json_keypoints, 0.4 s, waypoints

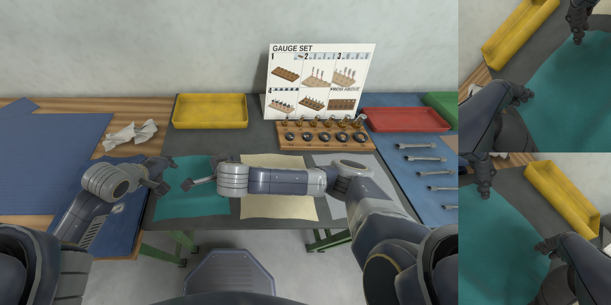R 386 36 37, 0 1 -100, 97 24 1, 96, tips 15 -12 123, 21 104 125, 4 107 125, -12 105 122, -28 103 103. L 377 213 38, 0 0 -100, -97 24 0, 96, tips 16 12 123, 21 -106 124, 4 -107 125, -12 -106 121, -28 -105 102. Base. Head 0 54. Camera 105 1 582, 58 0 -81, 0 -100 0
{"right": {"points": [385.2, 35.2, 157.4, 329.4, 22.1, 37.1, 442.0, 49.9, 37.7], "thumb": [14.7, -11.9, 123.1], "index": [21.4, 103.6, 125.0], "middle": [3.6, 106.7, 124.8], "ring": [-12.4, 105.3, 121.8], "little": [-28.3, 102.8, 103.1]}, "left": {"points": [376.7, 212.9, 158.1, 321.0, 227.1, 37.9, 433.5, 199.0, 38.3], "thumb": [15.5, 12.0, 122.6], "index": [21.1, -105.6, 124.2], "middle": [4.1, -106.6, 125.4], "ring": [-12.4, -106.3, 121.3], "little": [-28.0, -104.6, 102.1]}, "base": [0.0, 0.0, 0.000], "head": [0.001, 0.950]}

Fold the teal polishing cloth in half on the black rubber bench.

{"right": {"points": [385.1, 34.8, 154.9, 329.3, 21.7, 34.6, 441.9, 49.5, 35.2], "thumb": [14.7, -12.2, 123.2], "index": [21.4, 105.5, 124.9], "middle": [3.6, 106.8, 124.7], "ring": [-12.7, 107.4, 121.2], "little": [-28.3, 104.7, 102.7]}, "left": {"points": [376.7, 213.5, 155.5, 321.0, 227.7, 35.3, 433.5, 199.6, 35.7], "thumb": [15.6, 12.1, 122.6], "index": [20.7, -104.8, 124.3], "middle": [4.1, -106.8, 125.4], "ring": [-12.3, -106.5, 121.3], "little": [-27.9, -104.7, 102.1]}}
